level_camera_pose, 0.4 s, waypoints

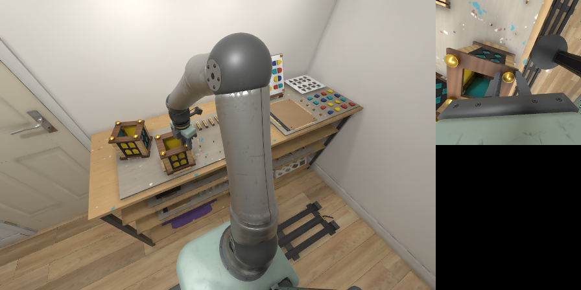R -142 560 480, 0 100 0, 75 0 -66, 30. Base. Camera 727, 0 76 65, 100 0 0
R465640370500600500575500434030 B500500500

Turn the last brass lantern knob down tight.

R465640370500600500598500518030
